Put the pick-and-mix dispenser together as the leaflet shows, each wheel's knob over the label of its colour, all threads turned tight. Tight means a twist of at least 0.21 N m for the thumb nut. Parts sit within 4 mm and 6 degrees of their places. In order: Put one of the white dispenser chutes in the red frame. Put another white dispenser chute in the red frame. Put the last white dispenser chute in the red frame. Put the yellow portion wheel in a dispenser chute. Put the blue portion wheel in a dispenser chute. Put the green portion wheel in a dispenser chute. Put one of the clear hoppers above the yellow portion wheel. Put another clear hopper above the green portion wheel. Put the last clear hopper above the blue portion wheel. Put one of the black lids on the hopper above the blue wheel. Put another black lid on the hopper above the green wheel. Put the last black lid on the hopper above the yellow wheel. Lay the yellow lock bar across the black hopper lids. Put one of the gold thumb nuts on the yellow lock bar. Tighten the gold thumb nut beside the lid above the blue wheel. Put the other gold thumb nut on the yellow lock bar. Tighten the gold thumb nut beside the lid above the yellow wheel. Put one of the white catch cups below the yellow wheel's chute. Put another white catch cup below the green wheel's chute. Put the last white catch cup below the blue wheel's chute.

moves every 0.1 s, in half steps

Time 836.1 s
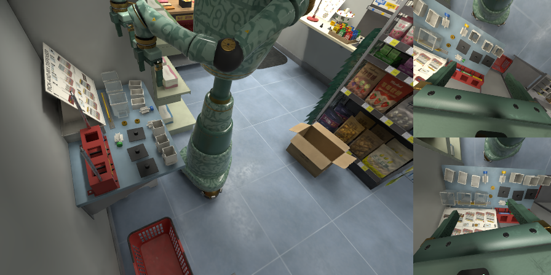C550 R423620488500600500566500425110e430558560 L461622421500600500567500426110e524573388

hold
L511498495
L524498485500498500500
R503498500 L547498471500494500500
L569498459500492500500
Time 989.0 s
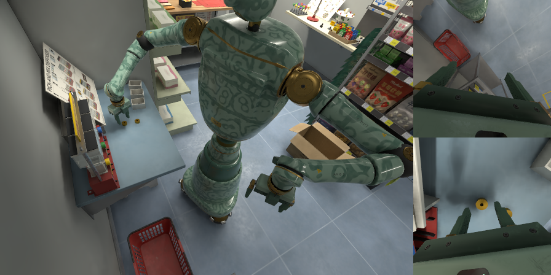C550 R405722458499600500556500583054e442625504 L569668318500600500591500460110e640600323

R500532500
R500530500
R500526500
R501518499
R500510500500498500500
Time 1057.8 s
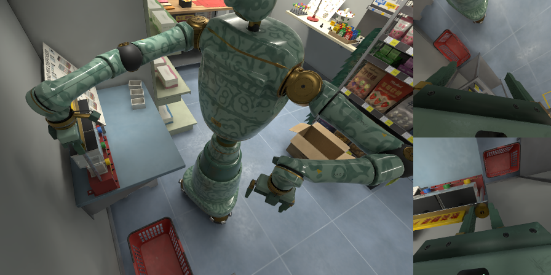C550 R410650355500600500537500407029e445599418 L569668318500600500591500460110e640600323

R500500500500608500500
R500500500500610500500
R500500500499610501500
R500500500499608501500e493492507
R500500500499610501500
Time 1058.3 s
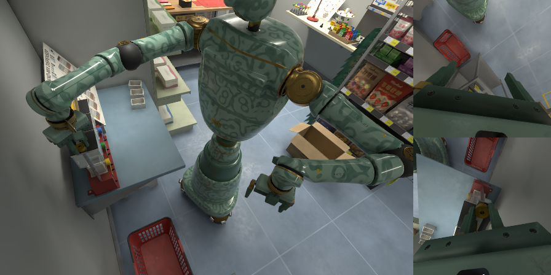C550 R410650354500600500442500418029e445598418 L569668318500600500591500460110e640600323

R500500503500586500500
R500500503500544500500
hold
hold
R501500501500500500510
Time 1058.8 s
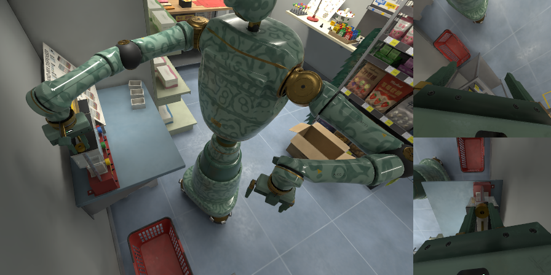C550 R410650354500600500421500439029e444597418 L569668318500600500591500460110e640600323

hold
hold
hold
R500498500500492500500
R500498500500454500500
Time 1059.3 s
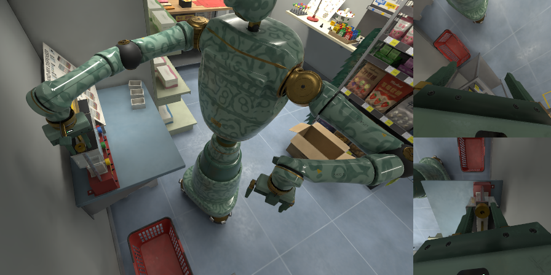C550 R410650355500600500425500434039e444597418 L569668318500600500591500460110e640600323

R500500500500414500500
R501500501500396500500
R499498501500392500500
R499498501500390500500
R501500501500392500500
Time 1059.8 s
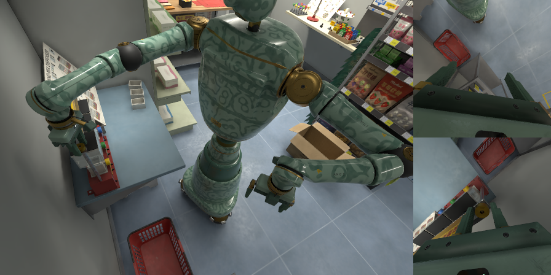C550 R410650355500600500509500400039e445599418 L569668318500600500591500460110e640600323

R503500500500390500500
R500498500500392500500
R500498500500394500500
R501500501500392500500e500496497
R501500501501390501500
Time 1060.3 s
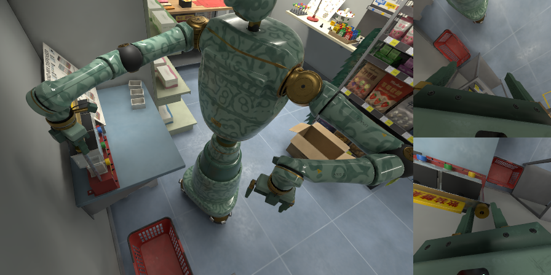C550 R410650355500600500588500453039e445600418 L569668318500600500591500460110e640600323

R499498501501390501500
R500500500501392499500
R500498500501390499500
R501498501500390500500
R501500501499392501500
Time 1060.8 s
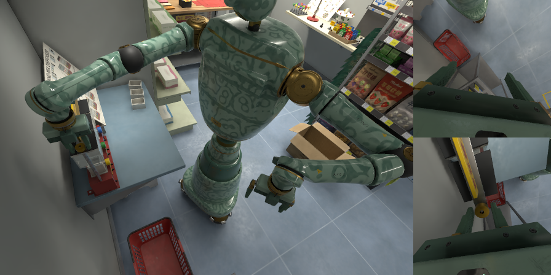C550 R410650355500600500587499549039e446600417 L569668318500600500591500460110e640600323

R499500501500392500500
R500498500501392501500
R500498500501390501500
R500500500500392500500
R500500500500392500500
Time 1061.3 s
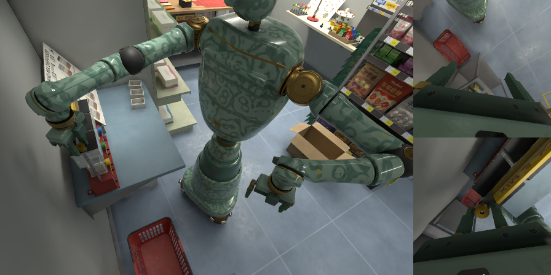C550 R410650355500600501507499600039e446601417 L569668318500600500591500460110e640600323

R501500501500392500500
R501498501500392500500e494500506
R500498500500392500500
R500498500500390500500
R500500500500392500500
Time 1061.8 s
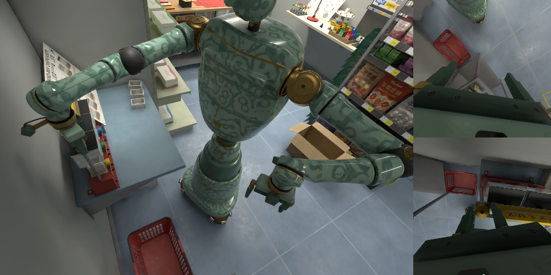C550 R410650355500600500420500561039e446602417 L569668318500600500591500460110e640600323

R500500500500390500500
R500498500500400500500
R501498501500436500500
R501498501500474500500
hold
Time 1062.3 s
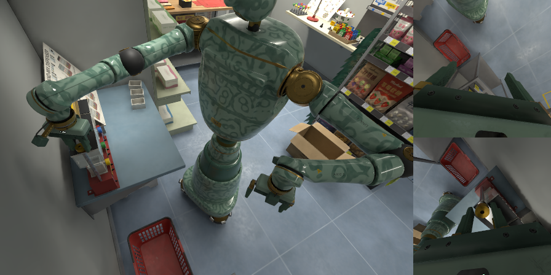C550 R410650355500600500400500506039e446603417 L569668318500600500591500460110e640600323

R500500500500500500482
hold
hold
hold
R500498500500508500500
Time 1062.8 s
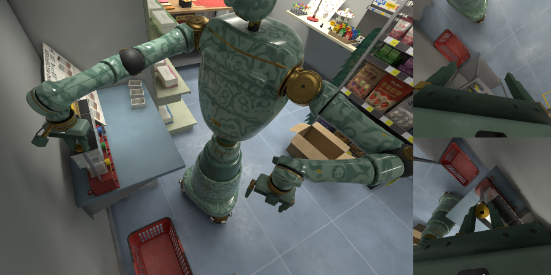C550 R410650355500600500400500507029e446603417 L569668318500600500591500460110e640600323

R500498500500546500500
R500498500500584500500
R500498500499604501500
R500498500499608501500e494494506
R501498501500608500500
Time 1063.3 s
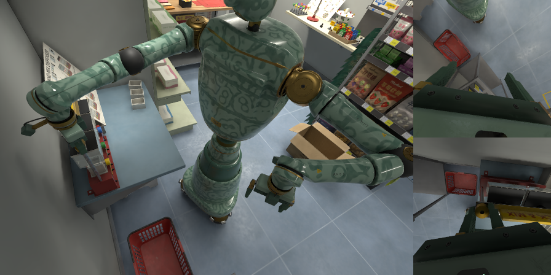C550 R410650355499600500435499576029e446602417 L569668318500600500591500460110e640600323

R501498501500608500500
R501498501500610500500
R501498501500608500500
R501498501500610500500
R500500500499610501500
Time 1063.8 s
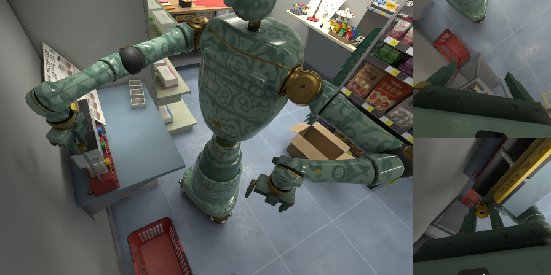C550 R410650355500600501529499596029e446601417 L569668318500600500591500460110e640600323

R500500500499610501500
R501500501500608500500
R501500501500606500500e497492503
R501500501500608500500
R500500500500610500500
